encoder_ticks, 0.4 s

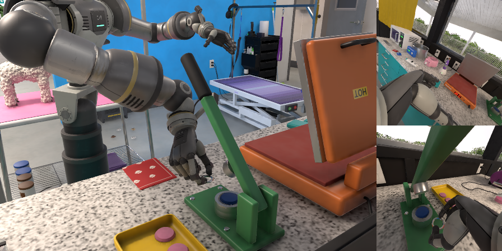R joints 96 61 -117 106 -142 85 -12, 566 -401 62, 52 -6 -85, -12 -99 0, 12, tips 15 21 91, 14 55 92, 5 37 55, -8 35 49, -18 35 44. L joints 32 74 -23 126 81 -36 76, 511 186 259, 10 -88 -46, -98 -15 9, 81, tips 13 10 103, 18 -89 104, 3 -90 105, -11 -90 102, -24 -88 86. Torso joints 282. Camera 657 -944 390, -22 91 -36, 97 22 -2
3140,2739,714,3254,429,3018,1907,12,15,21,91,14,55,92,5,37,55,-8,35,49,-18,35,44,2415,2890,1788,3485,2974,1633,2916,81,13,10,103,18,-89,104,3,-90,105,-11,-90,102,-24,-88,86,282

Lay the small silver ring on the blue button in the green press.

3136,2730,717,3220,433,2999,1892,0,14,24,89,15,50,90,5,37,55,-9,35,49,-18,35,44,2416,2889,1788,3484,2974,1633,2915,81,13,10,103,18,-89,104,3,-89,105,-11,-90,102,-24,-88,86,282
